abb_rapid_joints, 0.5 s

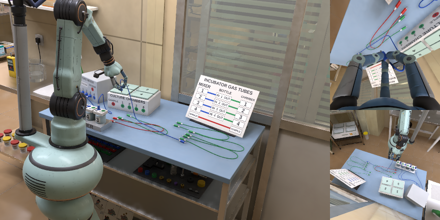R joints -15 -2 129 -31 36 24, 403 34 245, 34 -20 -92, 92 28 28, 8, tips 0 -11 144, 11 6 145, -11 6 145. Torso joints 314. Base. Camera -963 -968 897, 80 43 -42, 49 -87 5
MoveAbsJ [-15.1,-2.2,128.6,-30.8,36.3,23.7], vmax, fine, tool0;
g_MoveTo 8.1;
Set_thumb [0.0,-11.4,144.1];
Set_index [10.7,6.0,145.1];
Set_middle [-10.7,6.4,145.5];
Set_torso [313.5];
Set_base [0.0,0.0,0.0];

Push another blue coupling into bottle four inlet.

MoveAbsJ [-34.1,-0.5,130.9,-46.2,37.5,67.1], vmax, fine, tool0;
g_MoveTo 9.5;
Set_thumb [0.0,-3.4,140.1];
Set_index [-17.3,-1.0,126.1];
Set_middle [17.4,-2.5,126.4];
